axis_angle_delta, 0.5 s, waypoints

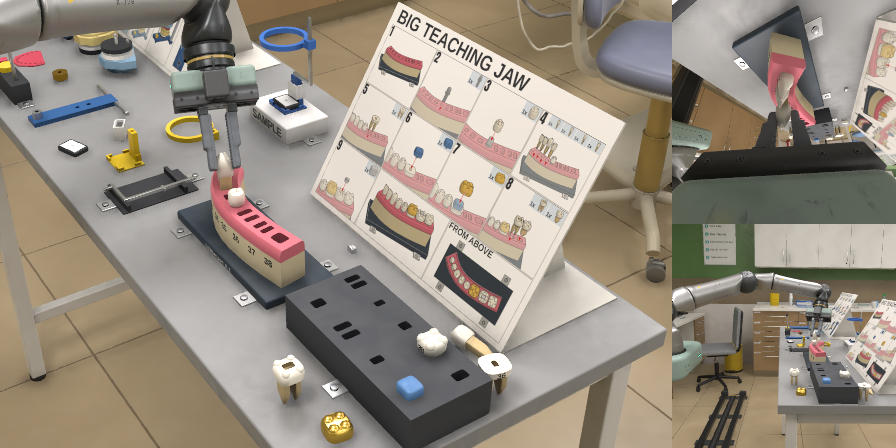R 638 156 112, -22 -58 -79, 94 -35 0, 19. Camera 112 -910 809, 46 69 -56, 83 -55 0

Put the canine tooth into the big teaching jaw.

position: 0.0 0.0 -2.2; gripper: 0.9
